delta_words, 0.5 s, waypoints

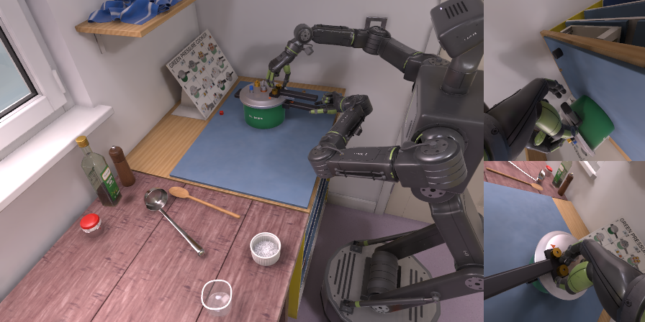R 107 697 1238, 0 100 0, -96 0 -27, 30, tips 15 24 124, 24 69 125, 6 70 125, -10 40 66, -22 39 59. L 248 761 1142, -89 30 34, -42 -26 -87, 75, tips 15 -3 124, 23 -94 125, 6 -91 126, -10 -41 61, -22 -40 55. Base. Camera 877, -5 67 74, 100 7 0

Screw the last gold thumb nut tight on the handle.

R up 12 away 2 tipaway 0 open 1t499500500i500501500m500500500r500500500l500500500 L right 30 up 20 near 30 tipaway 0 open 1t500501499i500503501m500500500r500501505l501501504 B500500500
